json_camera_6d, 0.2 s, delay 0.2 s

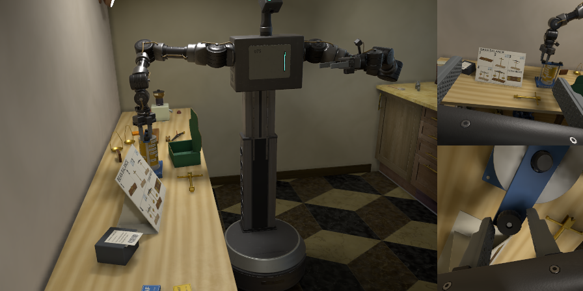R -370 -42 1914, 3 94 34, 69 -27 67, 40. L 466 -342 1604, -98 14 -10, -13 -22 97, 110. Base. Camera 1637, -3 -94 -35
{"right": {"position": [-0.370, -0.042, 1.914], "rotation": [-0.721, -0.214, 0.659, 0.692, -0.268, 0.671], "gripper": 0.040}, "left": {"position": [0.466, -0.342, 1.604], "rotation": [-0.118, -0.965, -0.232, -0.126, -0.217, 0.968], "gripper": 0.110}, "base": [0.000, 0.000, 0.000]}

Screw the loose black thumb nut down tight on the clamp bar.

{"right": {"position": [-0.370, -0.043, 1.914], "rotation": [-0.988, 0.084, -0.126, -0.147, -0.333, 0.931], "gripper": 0.040}, "left": {"position": [0.466, -0.341, 1.604], "rotation": [-0.118, -0.965, -0.233, -0.126, -0.218, 0.968], "gripper": 0.110}, "base": [0.000, 0.000, 0.000]}
